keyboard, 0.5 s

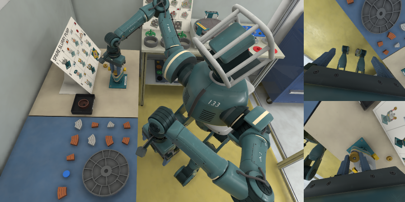R -151 747 783, 0 100 0, -90 0 44, 29. L 62 642 272, 0 100 0, -61 0 79, 110. Base. Camera 889, 6 79 61, 100 -8 0

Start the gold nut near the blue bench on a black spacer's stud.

R> a1 r1 s1 q7 z15
